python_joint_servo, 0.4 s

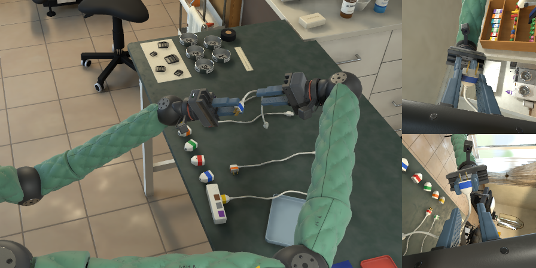R joints 87 54 -77 75 149 -88 -2, 859 -349 325, -20 88 -42, -33 35 88, 26. L joints 42 -2 -37 90 106 -29 11, 823 -292 289, 21 -89 40, 33 -32 -89, 23. Torso joints 682. Camera -147 -793 1210, 61 39 -69, 57 -82 5
right.servo_j([1.517, 0.951, -1.338, 1.316, 2.600, -1.528, -0.038])
right.gripper.move(0.026)
left.servo_j([0.725, -0.041, -0.640, 1.568, 1.853, -0.500, 0.187])
left.gripper.move(0.023)
torso.move(0.682)

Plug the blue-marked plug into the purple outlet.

right.servo_j([1.514, 0.950, -1.339, 1.321, 2.599, -1.522, -0.037])
left.servo_j([0.712, -0.056, -0.626, 1.562, 1.882, -0.512, 0.155])
left.gripper.move(0.000)
